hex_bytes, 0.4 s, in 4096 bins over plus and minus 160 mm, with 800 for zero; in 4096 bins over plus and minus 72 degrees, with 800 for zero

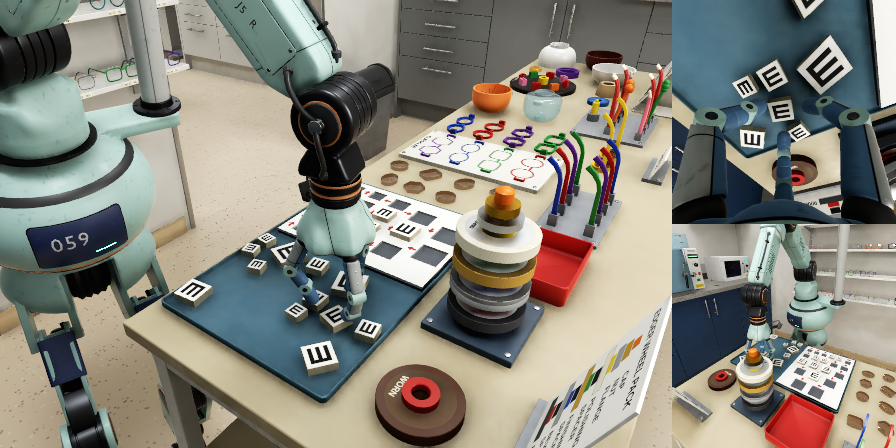R -7 440 532, -1 100 0, 100 1 -8, 46, tips 0 -31 146, 27 16 146, -27 15 146. Base. Camera 485, -1 52 85, 100 2 0

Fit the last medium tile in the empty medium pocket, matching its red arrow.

7B37F08777FE8007F7AC8800800800800800800800800800800800800
